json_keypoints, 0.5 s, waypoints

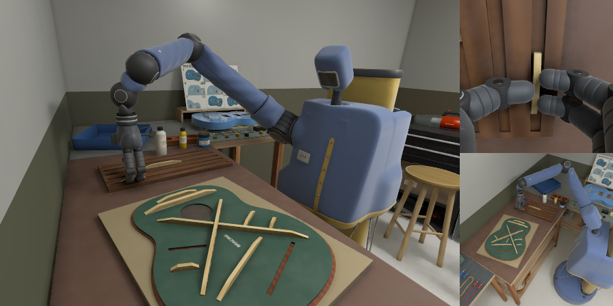R 807 -230 18, 1 6 -100, 12 99 6, 2, tips 0 -13 158, 15 12 159, -15 12 159. Base. Camera 1038 541 377, -60 -73 -33, -78 62 3
{"arm": {"points": [805.5, -236.5, 138.0, 805.3, -240.9, 17.6, 808.0, -218.7, 18.9], "thumb": [0.0, -13.1, 157.8], "index": [15.2, 11.7, 159.1], "middle": [-15.2, 11.8, 159.2]}, "base": [0.0, 0.0, 0.000]}

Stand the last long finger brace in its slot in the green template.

{"arm": {"points": [805.2, -234.9, 147.4, 805.1, -238.1, 27.1, 807.5, -218.3, 28.2], "thumb": [0.0, -5.5, 153.9], "index": [15.2, 4.8, 156.4], "middle": [-15.2, 5.0, 156.5]}}
